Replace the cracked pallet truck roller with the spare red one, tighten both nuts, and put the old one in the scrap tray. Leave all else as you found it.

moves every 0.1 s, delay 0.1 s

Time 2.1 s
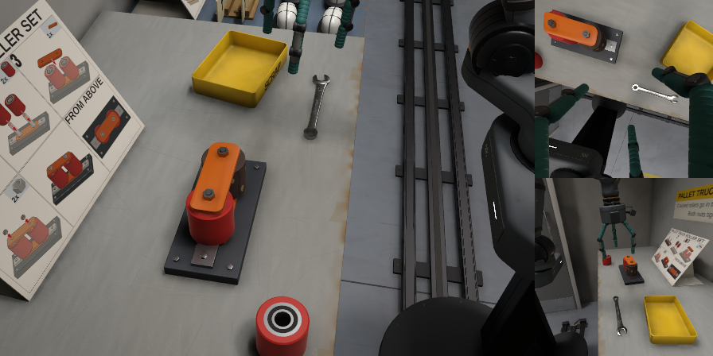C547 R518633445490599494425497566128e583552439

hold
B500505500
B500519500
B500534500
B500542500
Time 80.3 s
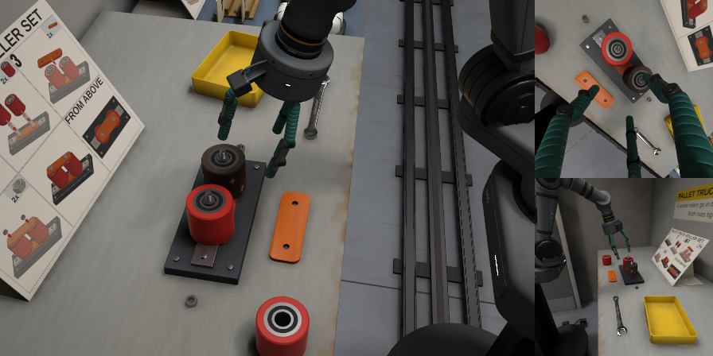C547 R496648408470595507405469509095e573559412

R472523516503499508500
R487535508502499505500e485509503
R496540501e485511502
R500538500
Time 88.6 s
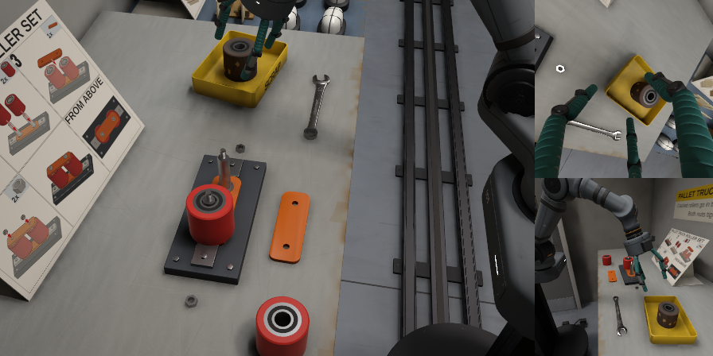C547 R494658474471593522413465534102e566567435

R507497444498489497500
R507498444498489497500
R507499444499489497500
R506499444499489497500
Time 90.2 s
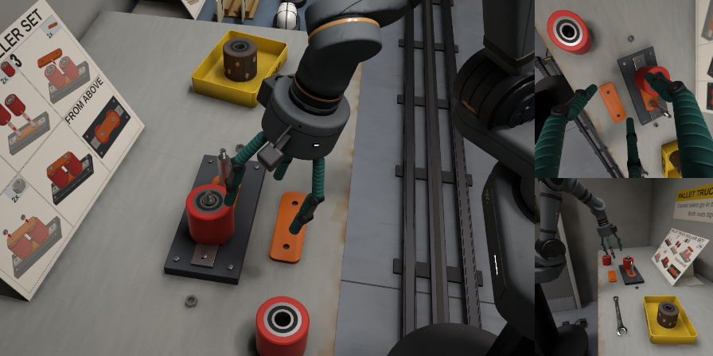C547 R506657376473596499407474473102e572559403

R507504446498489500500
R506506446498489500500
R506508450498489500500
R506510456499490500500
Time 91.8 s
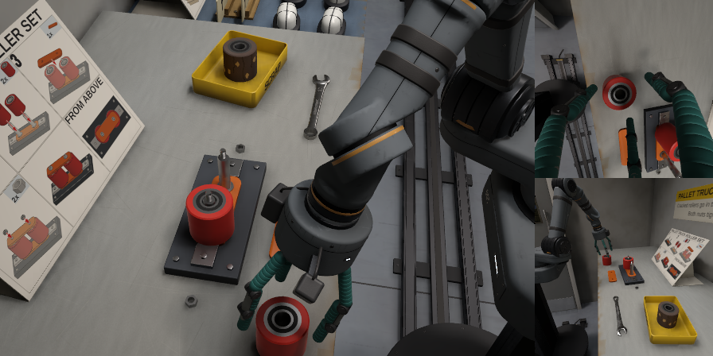C547 R510673343475596491417473452102e562563384

R500524500
R500515500
R501507500
hold
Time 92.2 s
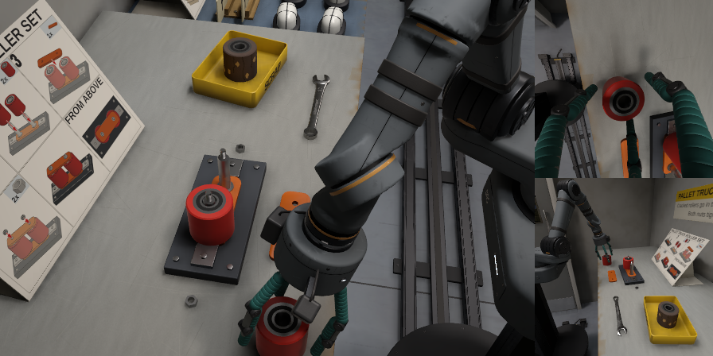C547 R510679343475596491417473452102e559566381

hold
R500499500500500500460
hold
hold
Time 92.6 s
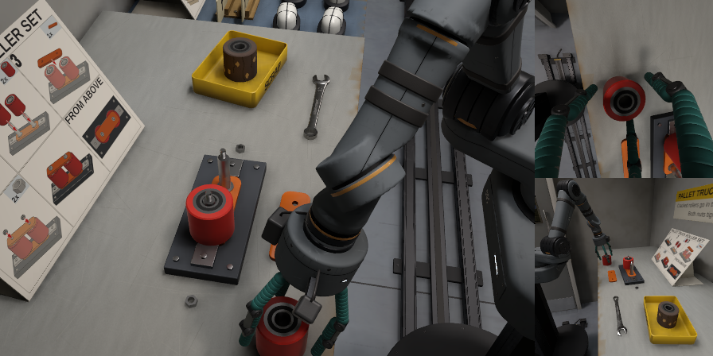C547 R510678343475596490417473452092e559566381

hold
hold
hold
hold
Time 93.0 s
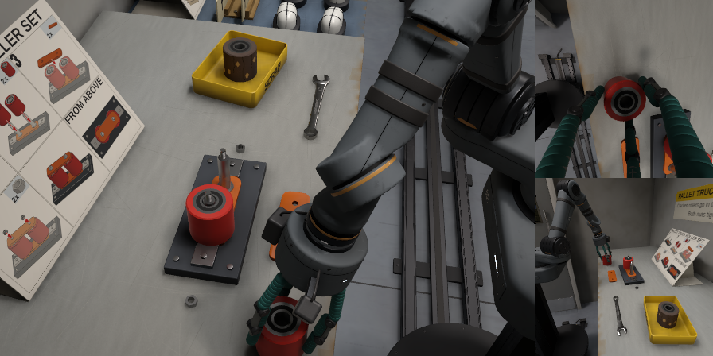C547 R510678343475596490417473452076e559566381

hold
hold
hold
R499490501500501500500
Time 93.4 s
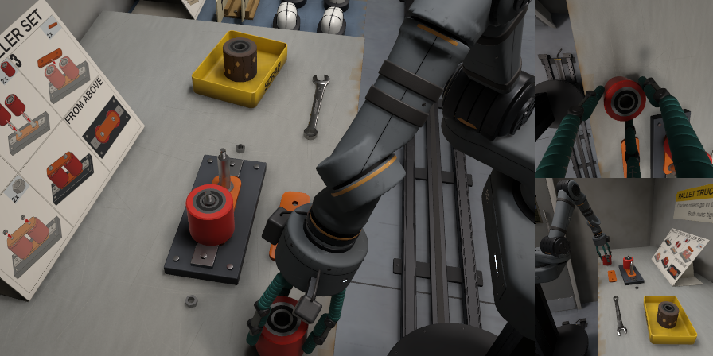C547 R510678343475596491417474452076e559566381

R498478503500502500500
R496465510499505500500
R494458520500508500500
R491458529500510500500
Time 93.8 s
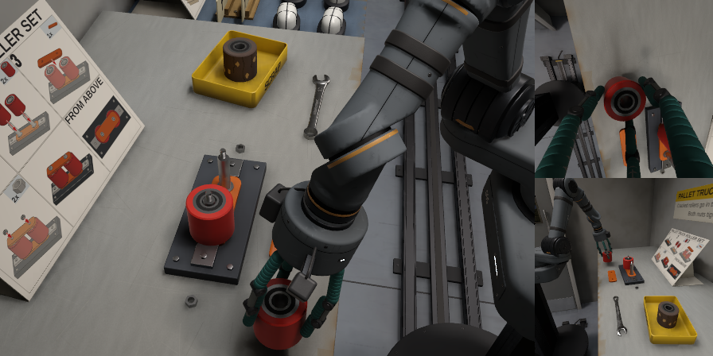C547 R509665348475596492413474458076e564562388

R488463535500510500500
R486469539500509501500
R485472541500509501500
R485474543500510500500
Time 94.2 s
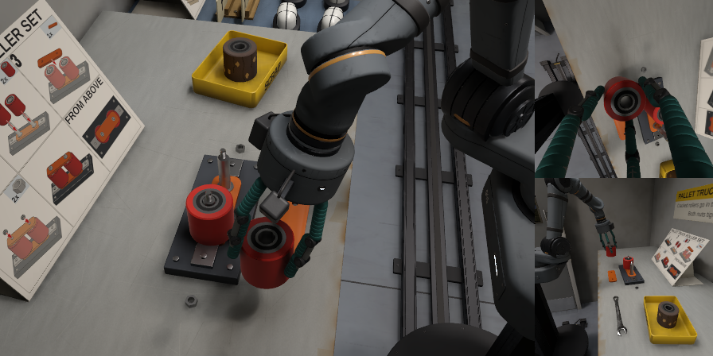C547 R502650366474597496407474473076e569559398

R485477544501510500500
R484480545501510501500
R484481546501510501500
R484484546500510501500
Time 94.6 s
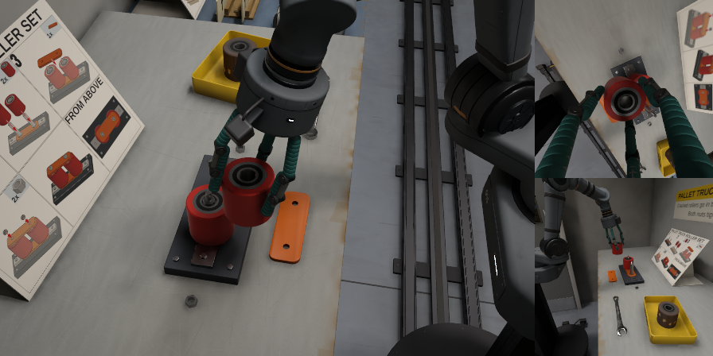C547 R496643384474597500404475485076e570558404

R484487546500509501500
R484491547501509502500
R484496547501510502500e492505515
R487506541501509501500
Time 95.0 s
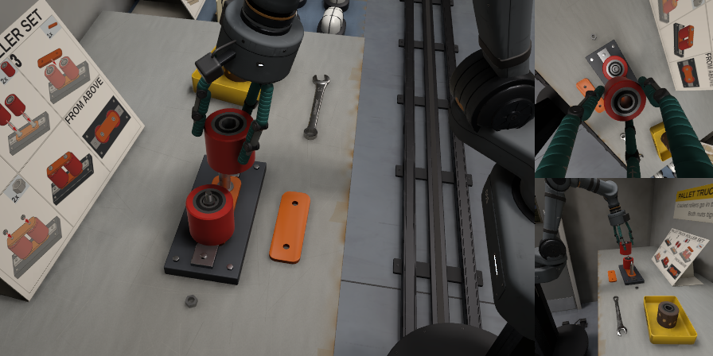C547 R488640407474596505403474501076e567560410

R490515531500507501500
R494515516500505501500
R499511505
R501505499501501501500
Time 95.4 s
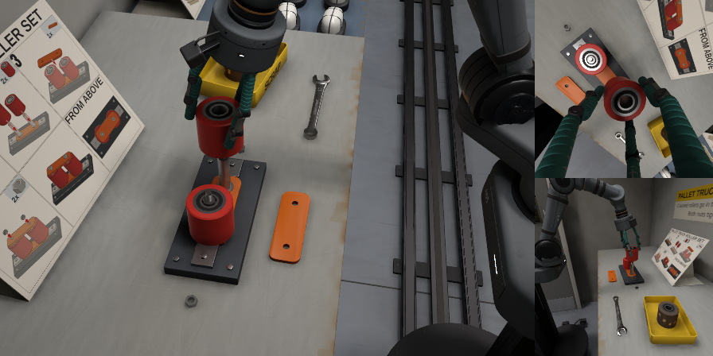C547 R486646414474596506404473507076e563562413

R501501499
hold
hold
R502505499
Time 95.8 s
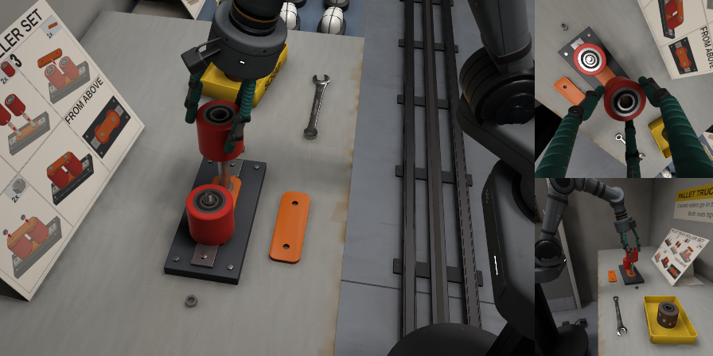C547 R486647414473596506404473507076e564562413

R502512499
R501514499
R501512499
R501512500
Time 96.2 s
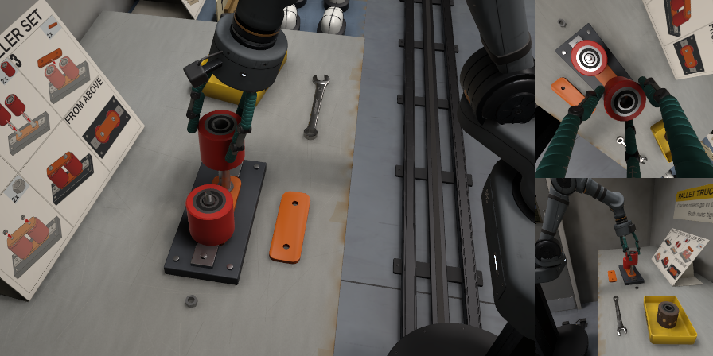C547 R486654413473596506404473507076e562563413

R501514500
R500521500
R500526500
R500526500
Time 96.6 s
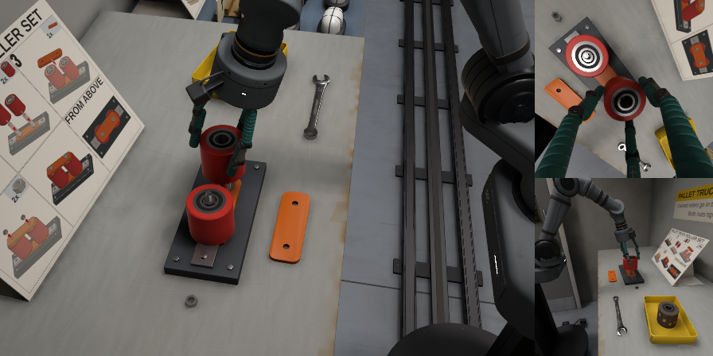C547 R486664413473596506404473507076e559565413

R500522500
R500515500
R500511501500500500518
R500505500
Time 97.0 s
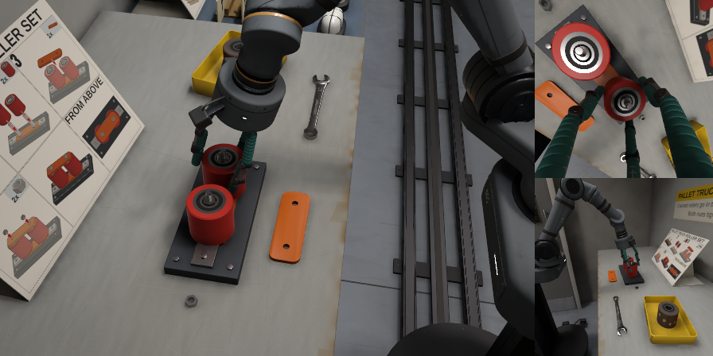C547 R486671413473596506404473507078e555567413

hold
hold
hold
R501500500
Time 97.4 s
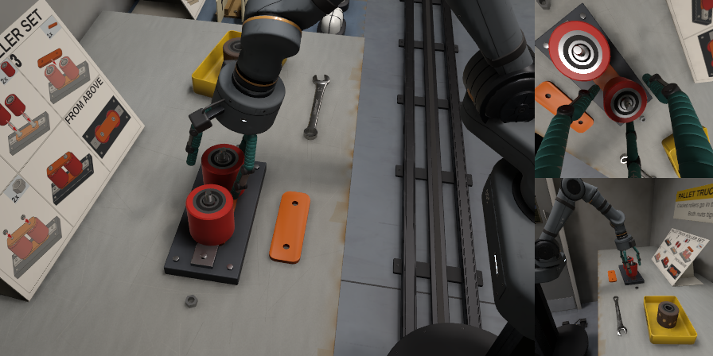C547 R486672413473596506404473507094e555567413

hold
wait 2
R500489500
R500476500
R500463500
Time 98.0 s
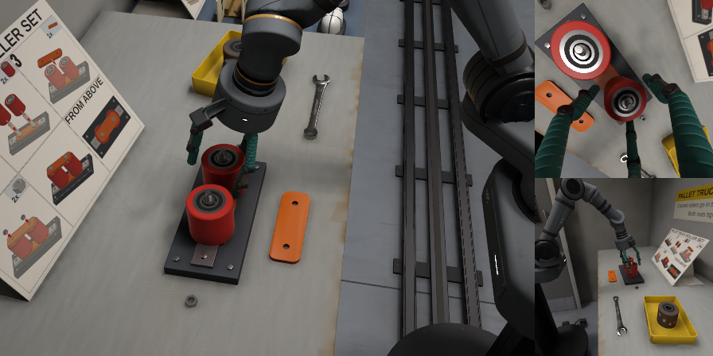C547 R486667413473596506404473507094e557566413

R503456499500500500497
R515461492499501497500
R528472484499502494500
R538487479498502493500
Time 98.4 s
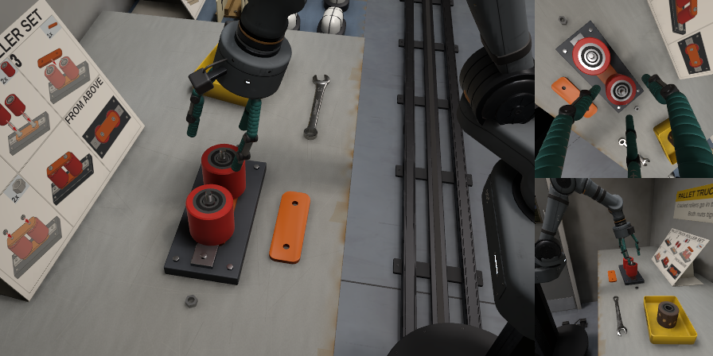C547 R492650410477597506403476509091e566560412

R544502476498502492500
R543516477498502492500
R538528479498502492500
R530538483498503492500e494505497
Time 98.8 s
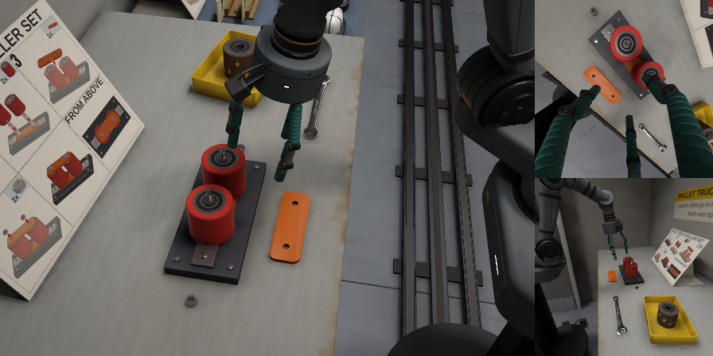C547 R510656400487599503402486512091e573558410

R522543488497503492500
R515544493497502493500
R509540496498502494500
R504529498499501496500
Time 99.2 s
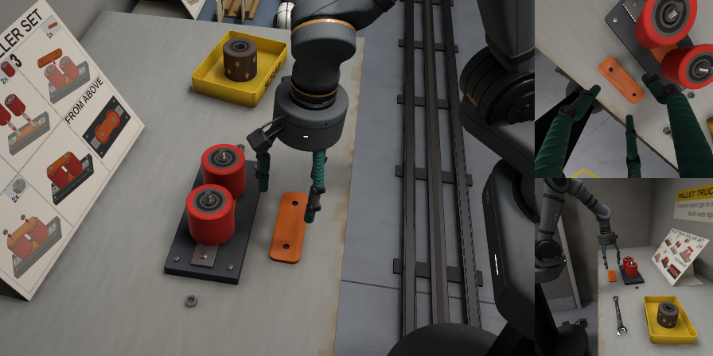C547 R517673397496600501401496516091e564563408

R501516500499501498500
R501507500499501499500
R500503500
hold
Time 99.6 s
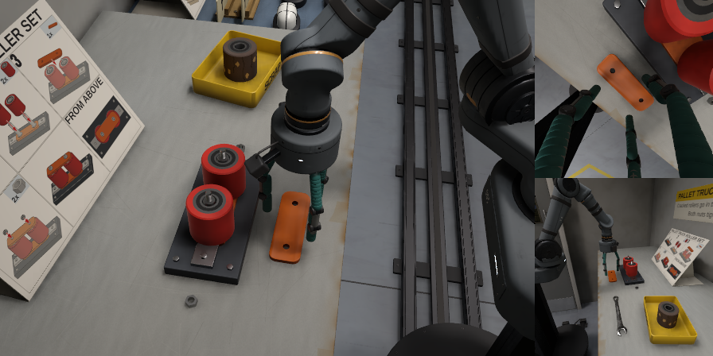C547 R518680396500600500402500517091e560565407

hold
hold
R500510500
R500519501
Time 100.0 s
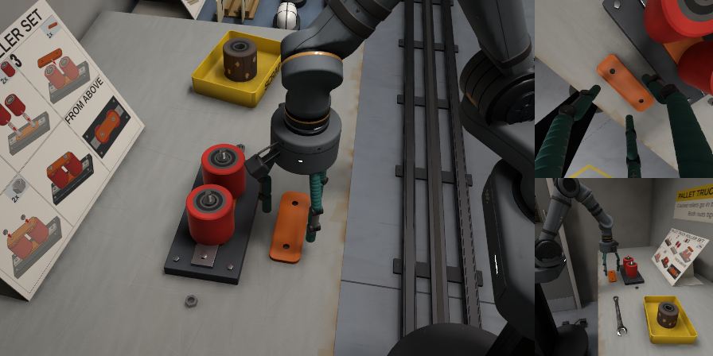C547 R518683396500600500401500517091e559565407

R499520501
R499515500500500500500
R500507500
R500502500
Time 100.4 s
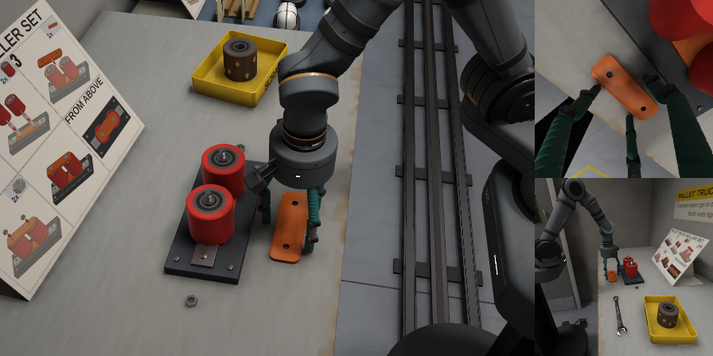C547 R518688396500600500401500517091e555568406

hold
R500500500500500500471
hold
hold
hold
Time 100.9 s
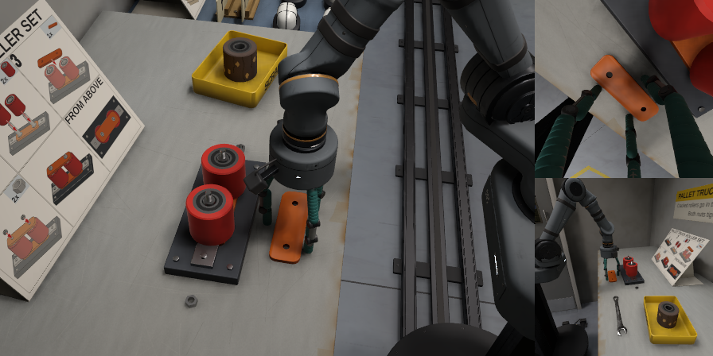C547 R518688396500600500402500517076e555568406

hold
hold
hold
hold
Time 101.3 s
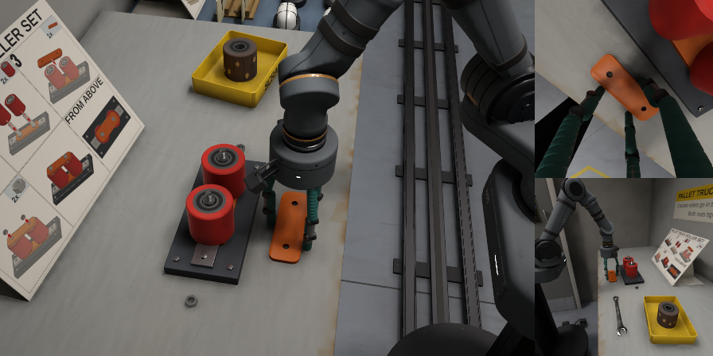C547 R518688396500600500402500517074e555568406

hold
hold
R500489499
R499476499
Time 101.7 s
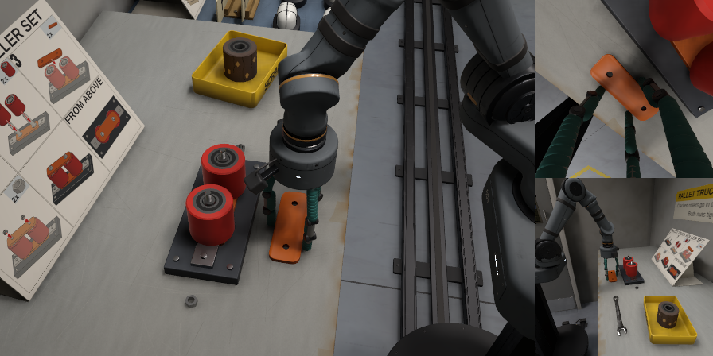C547 R518685396500600500401500517073e556567406

R498462500
R496451501
R491448502
R486450502
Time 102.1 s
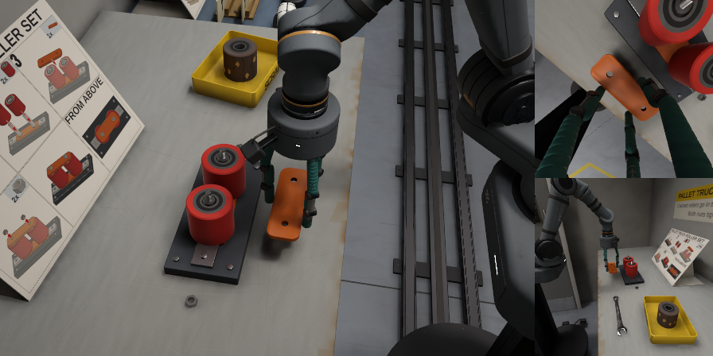C547 R515664397500600500402500517073e565561408

R478454503500499500500
R470460505
R460473507
R454488507
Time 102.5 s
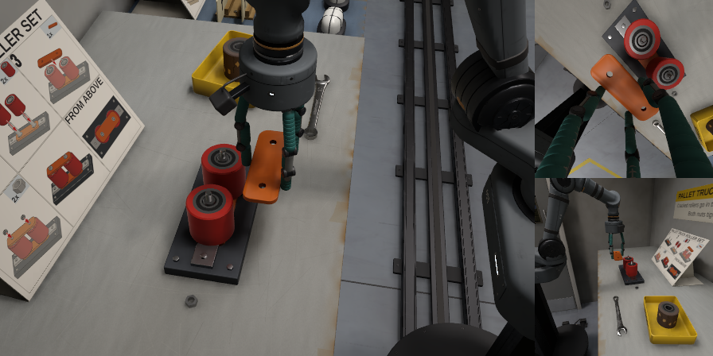C547 R500650399501600499401501517073e560562407

R456504507
R463515506
R479516504
R492512502
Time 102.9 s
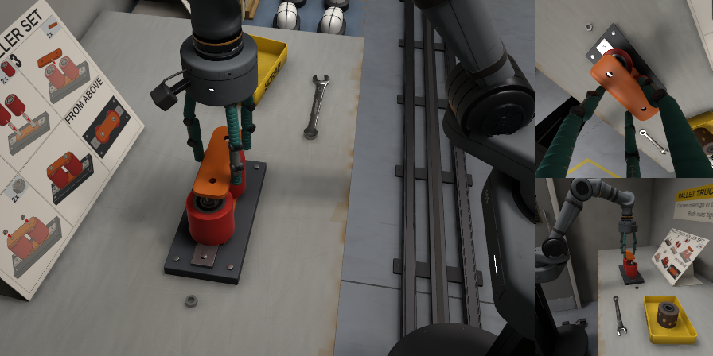C547 R487655401501600500401501517073e545569406

R499506500
hold
R500499500
hold
hold
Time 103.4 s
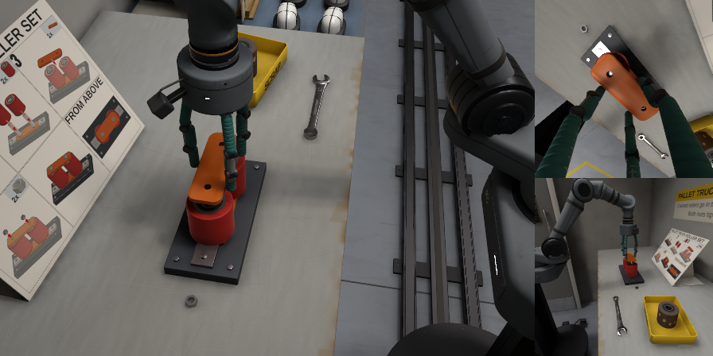C547 R487657401500600500401500517073e545569406

hold
R501502500
R501505501
R501505501
R501504500
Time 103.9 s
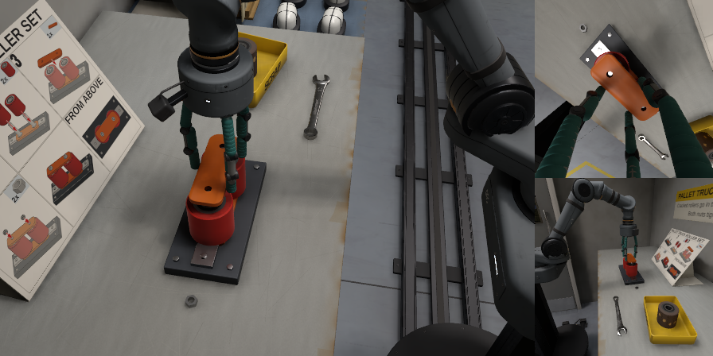C547 R487659402500600500401500517073e545569406

R500502500
R500500500
hold
hold
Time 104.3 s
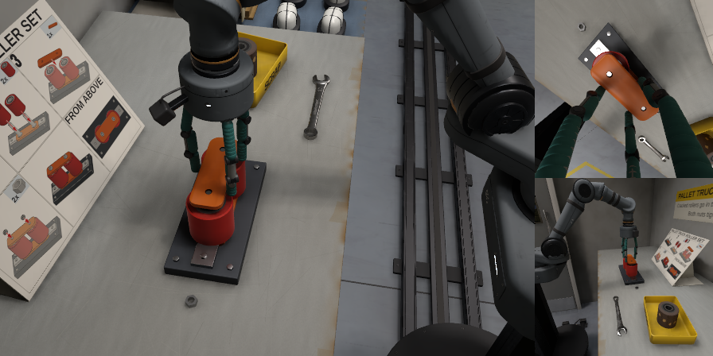C547 R487660402500600500401500517073e544569407

R500502500
R500506500
R500507501
R500506501500500500515e499504503
R501503501e500504503
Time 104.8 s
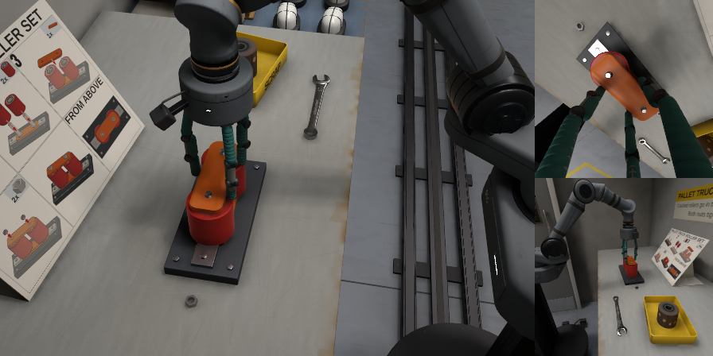C547 R487663402500600500401500517075e543571407

hold
R500501500
hold
hold
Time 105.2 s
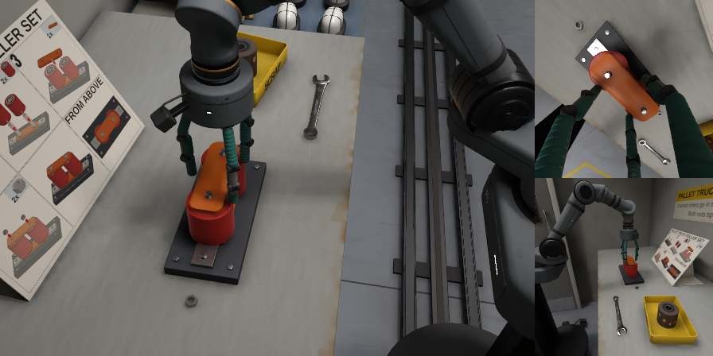C547 R487664402500600500401500517088e544571407

hold
R500489500
R500478498500498500460
R498470490500485500460
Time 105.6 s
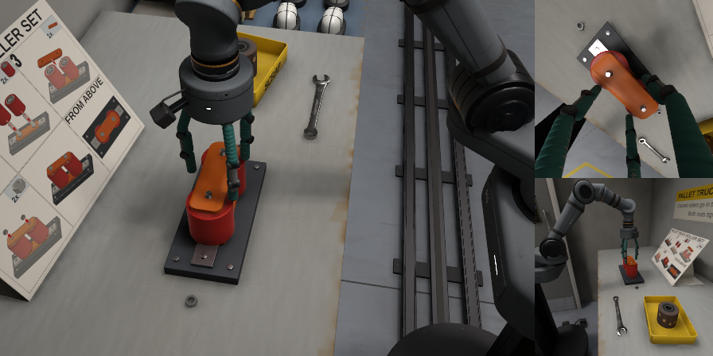C547 R487657401500600500401500512085e545570407

R495468479500470500460
R491480466500460500460
R489495456501455500460
R488507452501454500500
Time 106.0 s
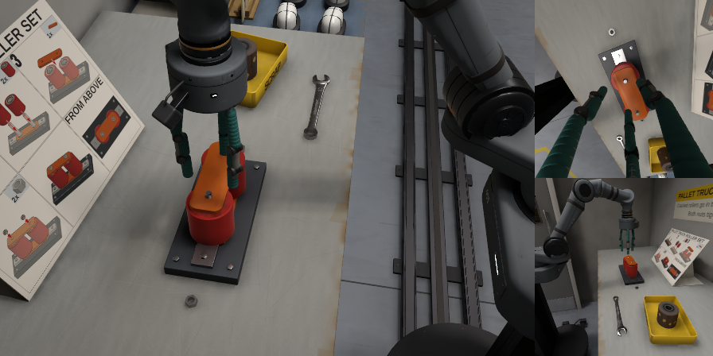C547 R484650388500600500408500460057e542569399

R488515453500454500500
R489523457500453500500
R490529461500453500500
R492535466499454500500
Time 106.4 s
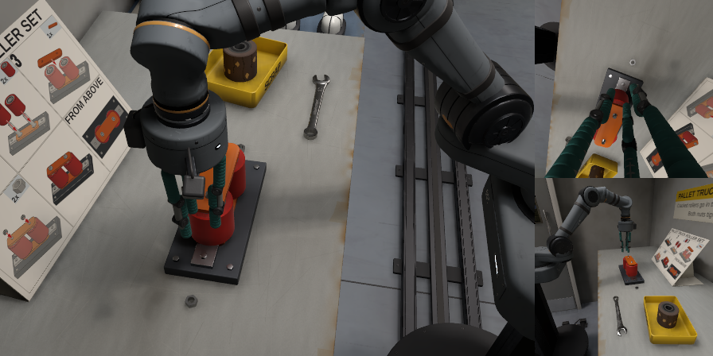C547 R479660369501600501457501410034e534575387

R493539472499455501500
R495538483499459501500
R497535490499465501500
R498525496499476501500e496513500
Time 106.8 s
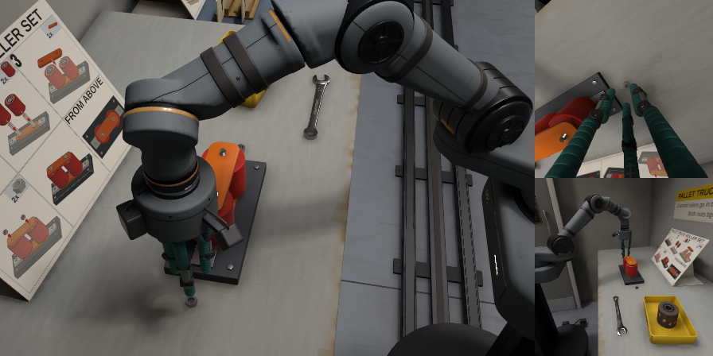C547 R477678359501600501523500403034e529583381

R500514499499487501500
R500507500499494501500
R500503500500498500500
R500501500500499500500
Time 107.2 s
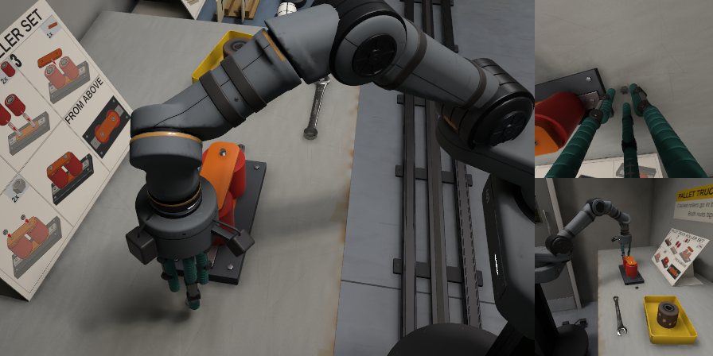C547 R477680359500600500532500405034e528585381

hold
hold
hold
R499509499500503500500
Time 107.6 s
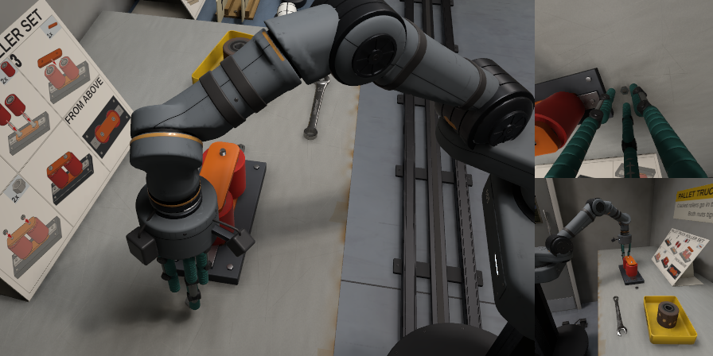C547 R477681359500600500532500405035e528585382

R498517499500504500500
R498518500500503500500
R499513500
R501507500
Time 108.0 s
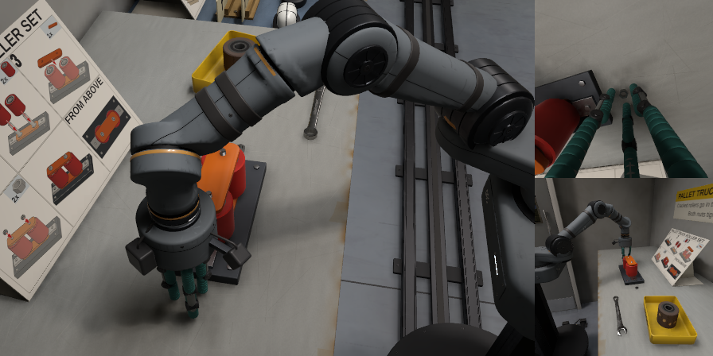C547 R476688359500600500528500404034e526589381

hold
hold
R499500500500500500475
hold
R500500500
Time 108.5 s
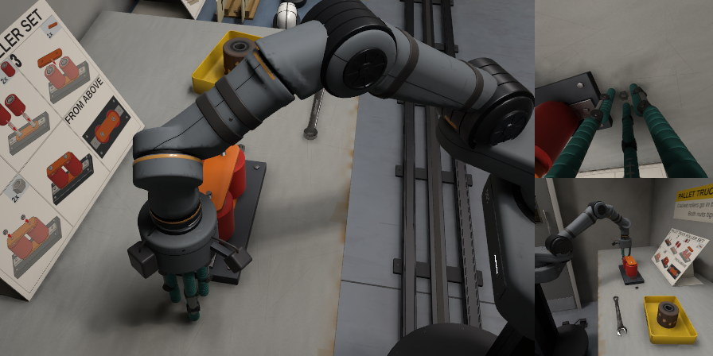C547 R476688359500600500528500404032e526589381

hold
hold
hold
hold
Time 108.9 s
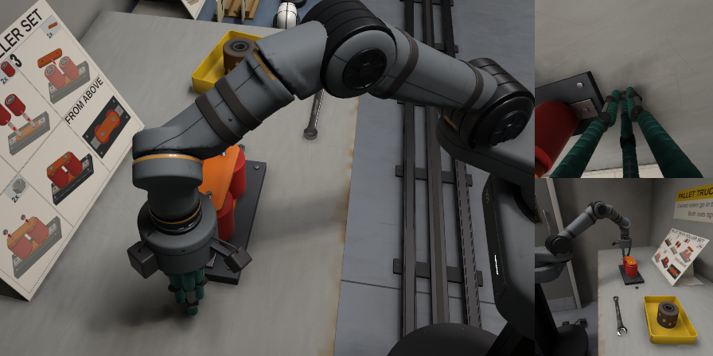C547 R476688359500600500528500404016e526589381

R500500500500500500493
hold
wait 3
R500490500500494500500
R500478501500485500500
